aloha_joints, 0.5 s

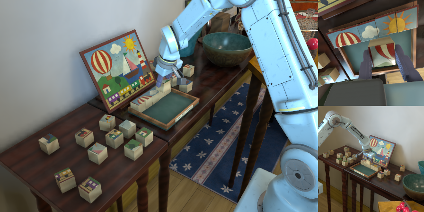R joints 26 36 5 100 -3 34 -30, 598 -200 98, 28 0 -96, -9 -100 -2, 38. Torso joints 540. Base. Camera 104 513 595, 47 -68 -57, -82 -58 1
[0.446, 0.628, 0.083, 1.741, -0.046, 0.593, -0.524, 0.53, 0.540, 0.000, 0.000, 0.000]

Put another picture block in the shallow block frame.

[0.255, 0.569, 0.048, 1.874, -0.052, 0.495, -0.376, 0.40, 0.540, 0.000, 0.000, 0.000]
